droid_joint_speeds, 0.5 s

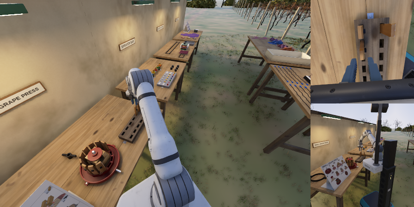R joints 10 54 69 0 56 41, 727 -117 180, 1 0 -100, -78 -63 -1, 24. Torso joints 605. Base. Camera -4 107 844, 64 -38 -67, -50 -86 0

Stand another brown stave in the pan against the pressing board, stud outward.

[0.01, 0.03, -0.02, 0.00, -0.02, 0.02, 0.78, 0.000, 0.000, 0.000, 0.000]
